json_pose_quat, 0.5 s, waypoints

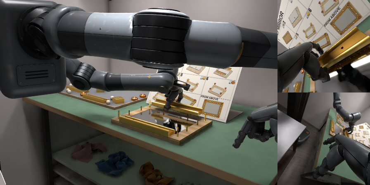R 456 -526 103, -1 1 -100, -10 100 1, 71, tips 17 -13 122, 29 105 124, 6 43 75, -13 40 67. L 620 0 45, -5 26 -96, -90 -44 -7, 24, tips 17 -19 108, 26 -73 109, 6 -45 63, -14 -43 56. Base. Camera -112 -860 393, 53 81 -25, 84 -55 1
{"right": {"position": [0.456, -0.526, 0.103], "rotation": [0.007, 0.048, -0.999, -0.004], "gripper": 0.071, "thumb": [0.017, -0.013, 0.122], "index": [0.029, 0.105, 0.124], "middle": [0.006, 0.043, 0.075], "ring": [-0.013, 0.040, 0.067]}, "left": {"position": [0.620, 0.000, 0.045], "rotation": [0.096, -0.843, 0.521, 0.092], "gripper": 0.024, "thumb": [0.017, -0.019, 0.108], "index": [0.026, -0.073, 0.109], "middle": [0.006, -0.045, 0.063], "ring": [-0.014, -0.043, 0.056]}, "base": [0.000, 0.000, 0.000]}

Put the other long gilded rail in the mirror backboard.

{"right": {"position": [0.457, -0.526, 0.104], "rotation": [0.007, 0.048, -0.999, -0.006], "gripper": 0.070}, "left": {"position": [0.620, 0.000, 0.039], "gripper": 0.009, "thumb": [0.018, -0.028, 0.105], "index": [0.025, -0.064, 0.106], "middle": [0.006, -0.045, 0.064], "ring": [-0.013, -0.042, 0.057]}}
